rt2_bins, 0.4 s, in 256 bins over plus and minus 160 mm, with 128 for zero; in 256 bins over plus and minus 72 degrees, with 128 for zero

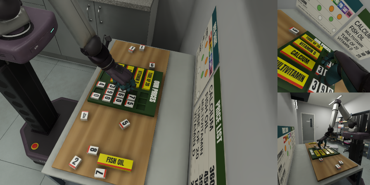R 505 -21 55, 0 0 -100, 100 0 0, 39, tips 15 20 124, 23 74 125, 7 74 125, -10 40 61, -21 39 56. Base. Camera 642 -515 682, -8 61 -79, 97 22 7

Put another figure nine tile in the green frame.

0 141 155 135 128 128 131 166 129 134 127 128 126 128 128 126 127 127 128 129 128 128 130 128 128 128
